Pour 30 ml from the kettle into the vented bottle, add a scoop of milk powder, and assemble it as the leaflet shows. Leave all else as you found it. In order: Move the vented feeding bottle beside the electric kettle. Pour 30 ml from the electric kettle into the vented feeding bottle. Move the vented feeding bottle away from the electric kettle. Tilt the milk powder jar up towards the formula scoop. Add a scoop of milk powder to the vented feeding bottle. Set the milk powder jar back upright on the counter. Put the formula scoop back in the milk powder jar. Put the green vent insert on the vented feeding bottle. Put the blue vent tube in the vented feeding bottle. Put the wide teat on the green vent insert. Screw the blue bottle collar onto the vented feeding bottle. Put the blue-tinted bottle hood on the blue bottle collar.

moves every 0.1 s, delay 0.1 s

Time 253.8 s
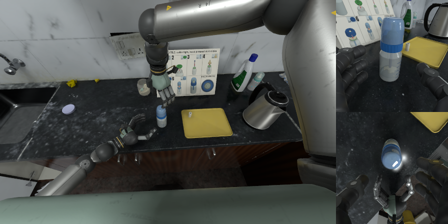C554 R492610351500600500568500427073t500454645i523544647m500545647r477544647e556516318 L475644335574509567567500426076t500548645i523453647m500454646r477453647e387618221 E498554

hold
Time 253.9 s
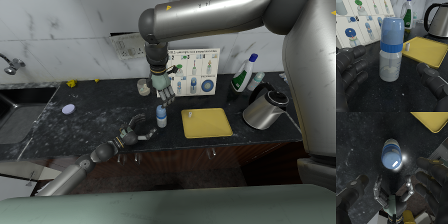C554 R492610351500600500568500427073t500454645i523544647m500545647r477544647e556516318 L475644335574509567567500426076t500548645i523453647m500454646r477453647e387618221 E498554

done
